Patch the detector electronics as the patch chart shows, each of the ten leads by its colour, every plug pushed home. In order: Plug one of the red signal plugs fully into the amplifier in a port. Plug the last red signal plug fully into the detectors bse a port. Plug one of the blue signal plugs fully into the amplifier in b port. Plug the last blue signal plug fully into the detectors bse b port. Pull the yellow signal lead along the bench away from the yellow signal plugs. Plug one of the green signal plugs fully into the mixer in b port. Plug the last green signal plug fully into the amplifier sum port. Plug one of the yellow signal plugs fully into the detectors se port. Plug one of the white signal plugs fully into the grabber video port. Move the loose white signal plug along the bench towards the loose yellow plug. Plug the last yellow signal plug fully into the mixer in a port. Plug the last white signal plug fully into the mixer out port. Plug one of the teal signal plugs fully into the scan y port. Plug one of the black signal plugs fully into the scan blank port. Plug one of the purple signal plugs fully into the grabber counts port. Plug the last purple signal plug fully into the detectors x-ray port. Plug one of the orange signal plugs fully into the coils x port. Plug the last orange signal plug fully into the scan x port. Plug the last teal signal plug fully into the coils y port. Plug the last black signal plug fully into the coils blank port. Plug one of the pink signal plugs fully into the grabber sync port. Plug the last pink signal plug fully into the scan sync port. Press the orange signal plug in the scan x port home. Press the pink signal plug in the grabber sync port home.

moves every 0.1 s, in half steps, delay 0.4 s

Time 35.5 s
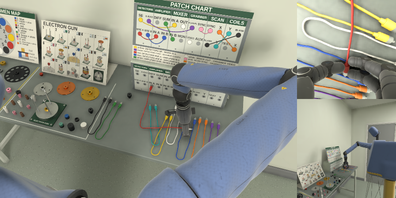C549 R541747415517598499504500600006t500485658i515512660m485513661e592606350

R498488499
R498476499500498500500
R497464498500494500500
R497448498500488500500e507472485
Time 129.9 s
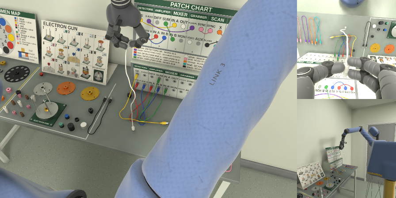C549 R476634426505598517404500528005t500485659i515510660m485514661e552526339

R557582522
R556586523500498500500
R553586524
R553584524e534556517
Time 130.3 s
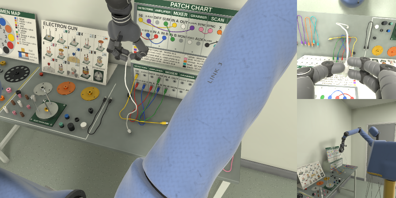C549 R479647427505598517404500528005t500485659i515510660m485514661e554531343

R556584523e535554512
R556584523e533556511
R557588522e534562514
R558586524e532562513
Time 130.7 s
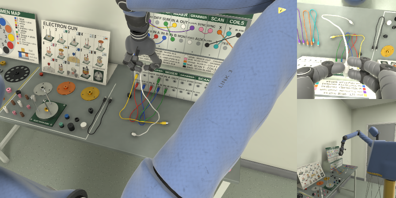C549 R491666432504599516404500527005t500485659i515510660m485514661e563545348

R558586524e530560512
R556588523e528562512
R556584523e526562511
R558586524
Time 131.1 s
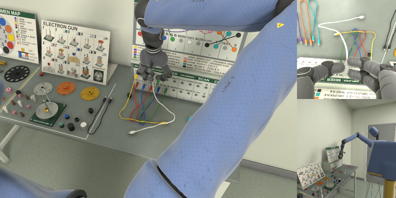C549 R505687438505599516404500527005t500485659i515510660m485514661e571559352

R558584524e538590507
R556586528e535594508
R556588528e524582510
R548580530e510562514
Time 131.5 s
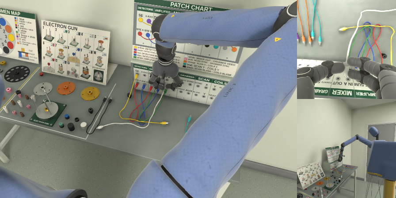C549 R516703443505599516404500527005t500485659i515510660m485514661e575568354

R535564527e503546514
R527548521
R517530515e505540508
R511516509e509536501
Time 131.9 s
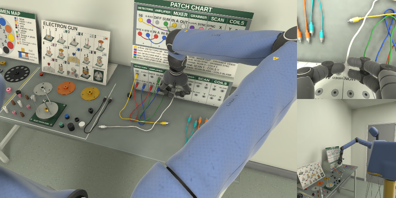C549 R529722448505599516404500527005t500485659i515510660m485514661e581584356

Re507526500
hold
R496496500
hold
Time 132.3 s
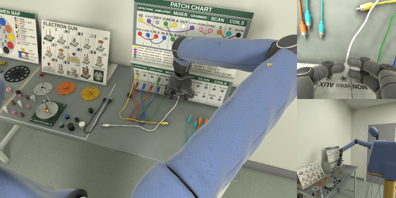C549 R534732453505599516404500527005t500485659i515510660m485514661e581592358

hold
hold
R500496500
R502496501
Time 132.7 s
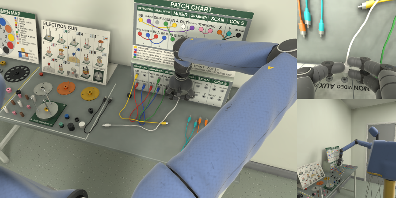C549 R535733453505598517404500527005t500485659i515510660m485514661e582595358

hold
hold
R497498498
hold
hold
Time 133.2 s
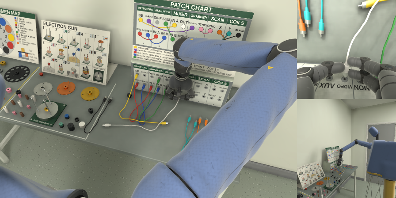C549 R535733453505598517404500527005t500485659i515510660m485514661e582595358

R498496503497502501500
R497498508496504502500
R497498508
R500498504
R499496506
